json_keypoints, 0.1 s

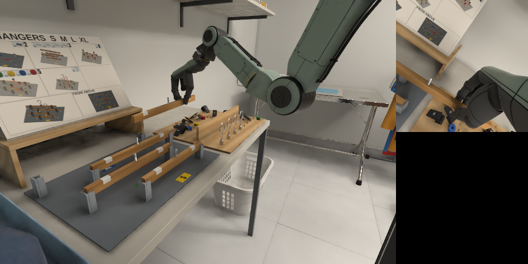R 640 28 153, 0 3 -100, 97 26 1, 6, tips 19 42 148, 31 67 150, 8 67 150, -13 51 68. Base. Camera -43 576 346, 68 -64 -36, -68 -74 2
{"arm": {"points": [640.4, 24.0, 273.0, 627.6, 24.4, 153.0, 652.6, 31.0, 153.2], "thumb": [19.4, 42.1, 148.4], "index": [30.6, 66.9, 150.5], "middle": [8.2, 67.2, 149.5], "ring": [-13.5, 51.1, 67.7]}, "base": [0.0, 0.0, 0.000]}

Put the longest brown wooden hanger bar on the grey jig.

{"arm": {"points": [634.3, 83.6, 272.9, 625.0, 86.7, 152.9, 644.4, 91.7, 153.2], "thumb": [22.7, 70.7, 137.1], "index": [28.0, 51.2, 144.3], "middle": [7.2, 54.5, 142.9], "ring": [-13.5, 51.8, 67.7]}, "base": [0.1, 0.0, 0.000]}
